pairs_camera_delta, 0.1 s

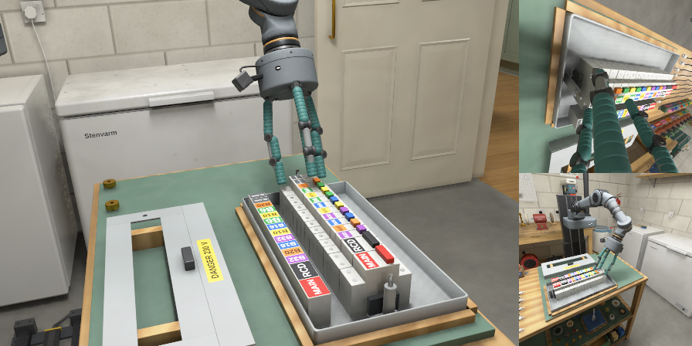R 75 -2 825, 17 98 -10, 93 -19 -31, 66. Base. Camera 428, -5 -92 -40

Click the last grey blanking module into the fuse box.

position x=-27 y=-16 z=-5 rotation rx=+4.3 ry=+2.9 rz=+0.3 grip=+1 | base forward=+0 left=+0 turn_left=+0.0
